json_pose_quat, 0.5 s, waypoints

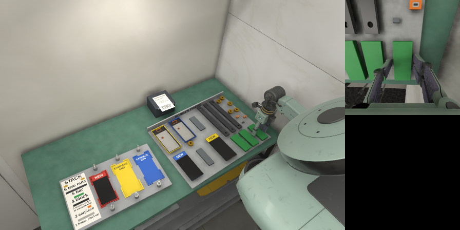R 504 -375 30, 0 0 -100, 4 -100 0, 53. Base. Camera 62 479 1021, 56 -39 -73, -53 -84 4
{"arm": {"position": [0.504, -0.375, 0.030], "rotation": [0.001, -1.000, -0.020, -0.001], "gripper": 0.053}, "base": [0.000, 0.000, 0.000]}

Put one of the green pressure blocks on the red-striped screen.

{"arm": {"gripper": 0.041}}
